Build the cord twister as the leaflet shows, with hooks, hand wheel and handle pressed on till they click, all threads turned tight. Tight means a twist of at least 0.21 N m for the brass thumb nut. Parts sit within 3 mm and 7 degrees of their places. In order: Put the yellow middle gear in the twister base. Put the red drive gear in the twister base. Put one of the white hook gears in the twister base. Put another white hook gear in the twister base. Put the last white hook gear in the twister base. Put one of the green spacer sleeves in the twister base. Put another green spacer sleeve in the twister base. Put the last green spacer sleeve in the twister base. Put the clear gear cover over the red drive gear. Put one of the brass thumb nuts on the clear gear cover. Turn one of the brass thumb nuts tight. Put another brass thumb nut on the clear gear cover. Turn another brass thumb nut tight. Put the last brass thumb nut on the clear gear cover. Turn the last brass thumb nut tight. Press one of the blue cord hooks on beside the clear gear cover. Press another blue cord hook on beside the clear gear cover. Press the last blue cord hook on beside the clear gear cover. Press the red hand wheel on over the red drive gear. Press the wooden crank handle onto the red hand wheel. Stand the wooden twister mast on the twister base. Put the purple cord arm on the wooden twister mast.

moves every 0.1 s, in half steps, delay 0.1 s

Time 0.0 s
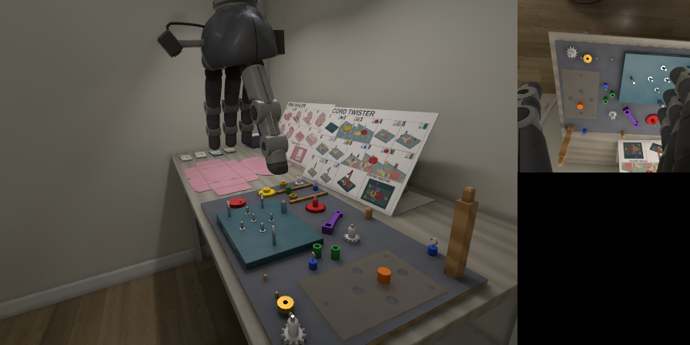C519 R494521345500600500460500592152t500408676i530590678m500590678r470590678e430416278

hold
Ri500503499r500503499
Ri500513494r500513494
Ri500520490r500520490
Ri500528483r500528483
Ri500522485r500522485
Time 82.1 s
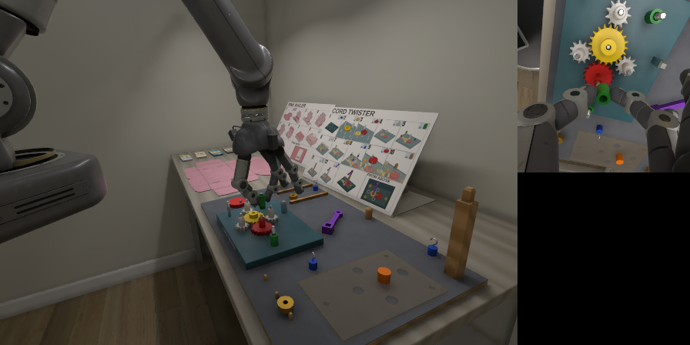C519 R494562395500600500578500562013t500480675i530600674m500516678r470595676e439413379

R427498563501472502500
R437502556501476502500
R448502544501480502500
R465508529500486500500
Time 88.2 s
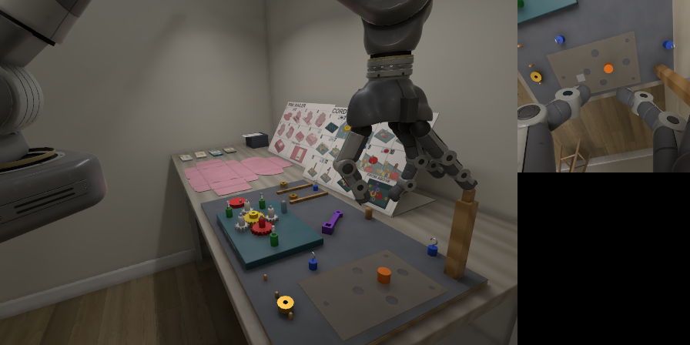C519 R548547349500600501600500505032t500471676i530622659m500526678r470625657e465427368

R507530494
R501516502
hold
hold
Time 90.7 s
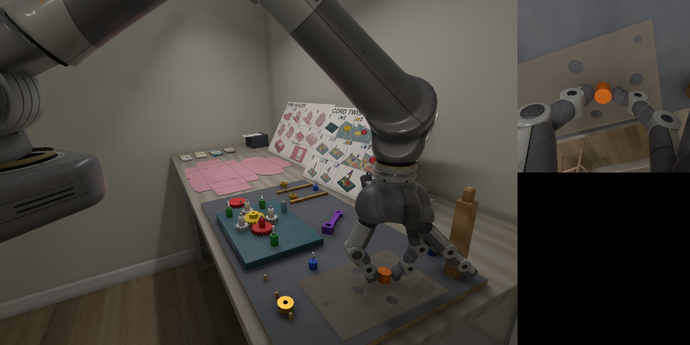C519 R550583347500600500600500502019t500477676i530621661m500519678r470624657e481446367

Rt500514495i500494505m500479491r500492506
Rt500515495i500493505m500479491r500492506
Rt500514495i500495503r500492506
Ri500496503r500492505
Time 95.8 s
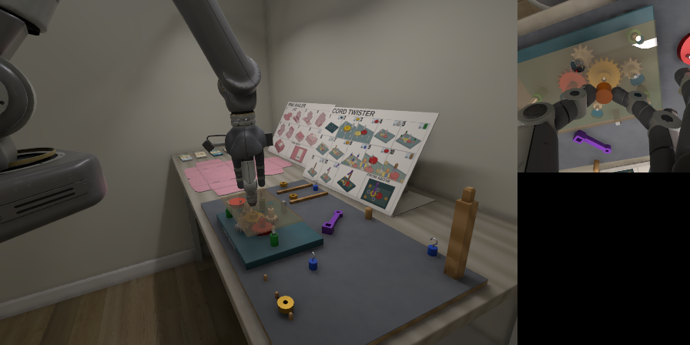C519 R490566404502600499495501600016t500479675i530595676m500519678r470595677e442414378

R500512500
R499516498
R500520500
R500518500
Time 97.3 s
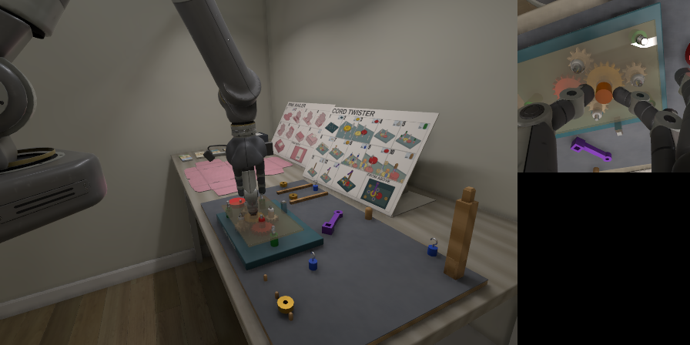C519 R490572404502600499495502600024t500475676i530596676m500523678r470597676e446417381

Rt500498500i500516489m500505500r500514491
Ri500511492m500504501r500511491
R500494500t500502500i500510492m500501500r500512490
R500484500t500508498i500502498m500488497r500505496
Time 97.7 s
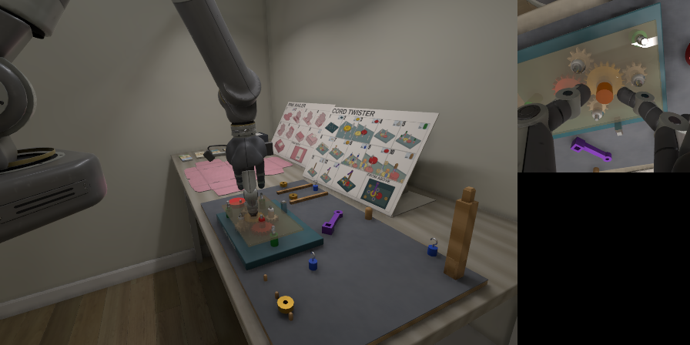C519 R490572404502600499495502600034t500471676i530618662m500528677r470616664e446417381

R501470496500502500500t500515495i500495504m500477492r500495504
R503454489500506500500t500498500i500502498m500500501r500503498
R505450474500512500500
R509458454500522500500
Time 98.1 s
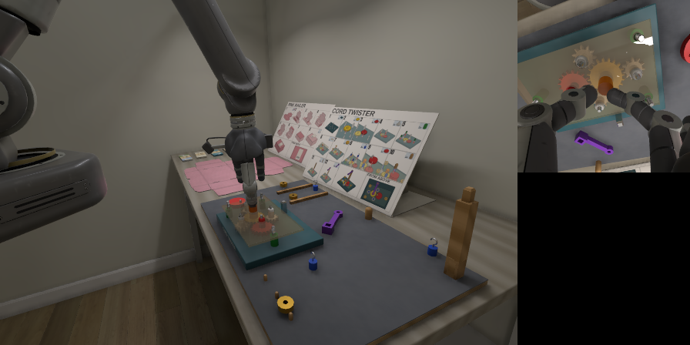C519 R490565403502600499497501600011t500480673i530619662m500514674r470619662e441413378

R514474440501530502500t500493501m500508501
R514492433501534502500t500496501r500502498
R515506429498536501500i500501499m500503500
R515512429498536501500
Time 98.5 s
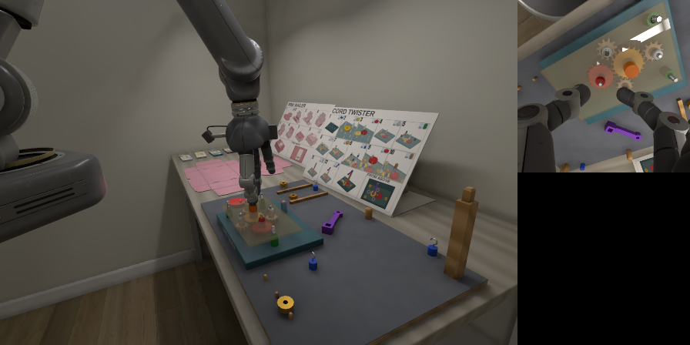C519 R493559390502600499518501598034t500470675i530624657m500528678r470623659e438410371

R515514429500534500500r500503497
R515514429500534500500
R513514430501536502500
R513514430500536500500
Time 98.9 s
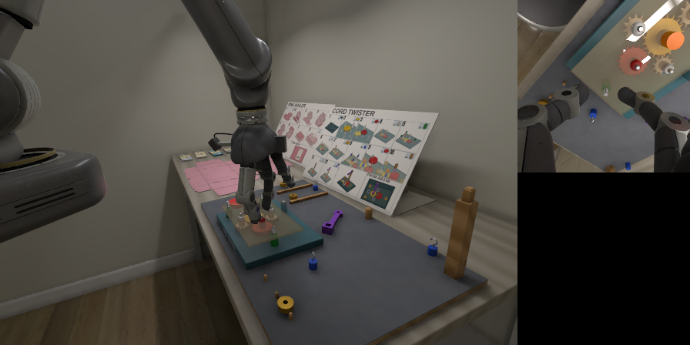C519 R496562375501600498544501590036t500469676i530625657m500529678r470623659e442410367

R515514429500534500500e521508488
R515514429500534500500e523510487
R515514429500534500500e524510483
R515512429500536500500
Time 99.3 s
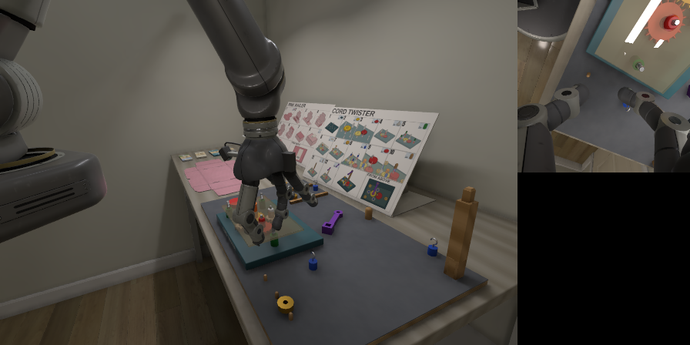C519 R500565359500600499566501575036t500469676i530625657m500529678r470623659e447412364

R513514430500536500500
R513520430500534500500
R513530438500530500500
R511542451499524498500
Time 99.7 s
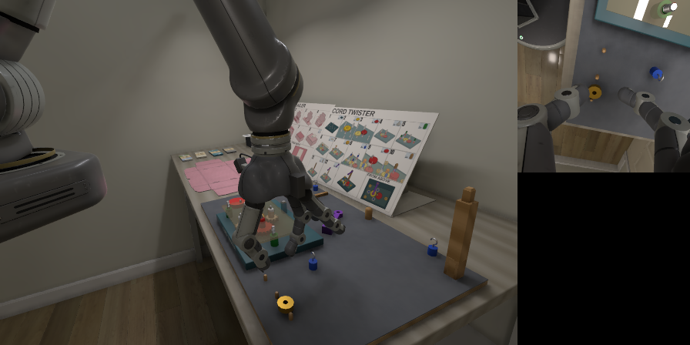C519 R503569343499600499584501554036t500469676i530625657m500529678r470623659e454416359

R508544469499516498500
R502536485
R500522494500502500500
R500508500
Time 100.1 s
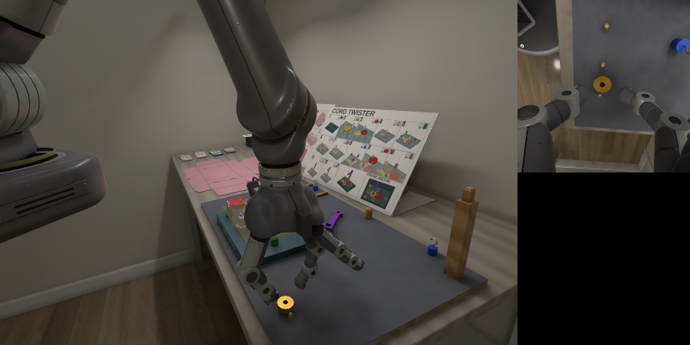C519 R505578336499600500590501543036t500469676i530625657m500529678r470623659e462421355

hold
hold
hold
hold
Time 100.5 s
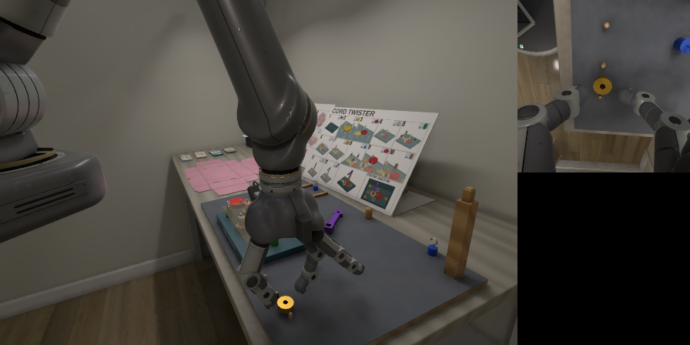C519 R505579336499600500591501542036t500469676i530625657m500529678r470623659e463422354

R498510501
R498522501501500498500t500505500m500496500r500502498
R499528498
R499524498t500505500m500495500
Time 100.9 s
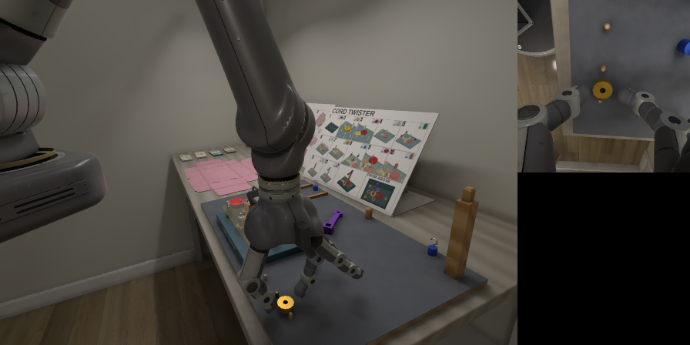C519 R504582336500600500591500542033t500471676i530625657m500527678r470622659e465423353

R498514501t500505500m500495500
Rt500502500m500498500
Rt500504499i500496504m500494498r500501499
Rt500506498i500493506m500492497r500496503
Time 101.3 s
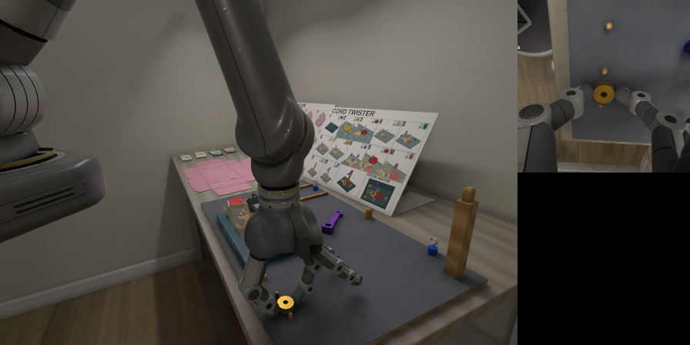C519 R504584335500600500591500542026t500474676i530625657m500524678r470621660e467425352

Ri500493506r500492506
R502496501t500506498i500492506m500492498r500492506
R502488501i500492506r500495503
R501476502500500500500i500492506r500499501
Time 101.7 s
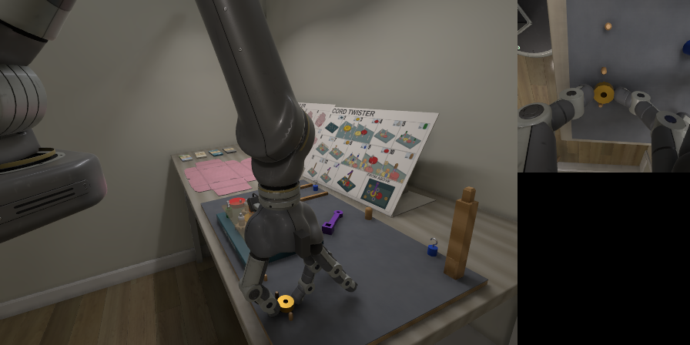C519 R504584336500600500591500542024t500475676i530616664m500523678r470609670e467425352

R499464502i500492505
R499450511500496500500i500492505r500502498
R498438523500492500500i500492505
R497436540500484500500i500492505
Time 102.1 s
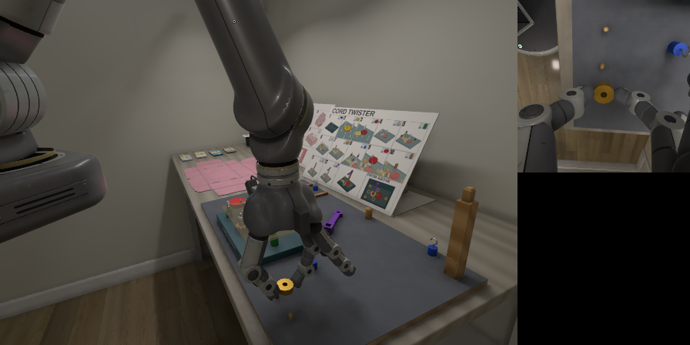C519 R504575337501600500590499544024t500475676i530606671m500522678r470606672e461420354

R497444561500478500500
R496464578499474502500
R495480591499468502500
R496490595500466500500
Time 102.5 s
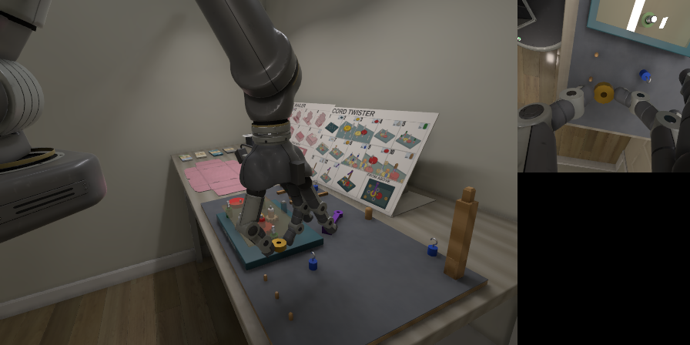C519 R503564352500600500581500559024t500475676i530600675m500522678r470602674e450413360

R495496591500468500500
R496500580500472500500
R498504565502478499500
R498510542502486501500
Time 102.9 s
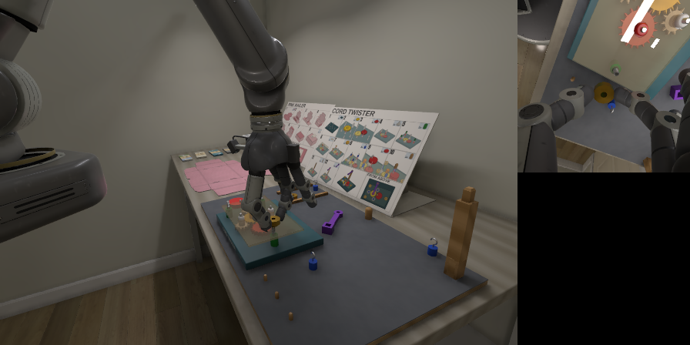C519 R502564371500600500565500576024t500475676i530600675m500522678r470602674e446413367

R498514523502492501500
R500510508500496500500
hold
hold
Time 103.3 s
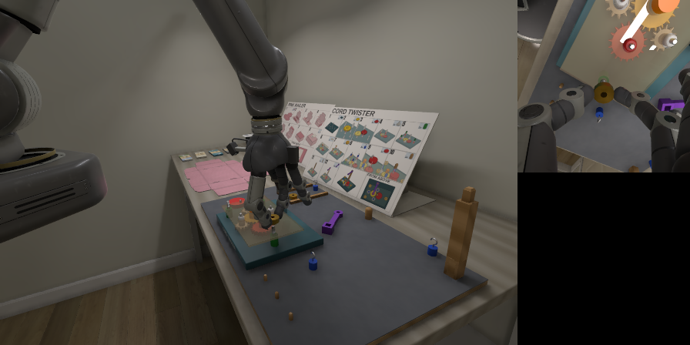C519 R502566375500600500560500580024t500475675i530599675m500522678r470602674e448414370

hold
R500506500
R498512501
R498512499
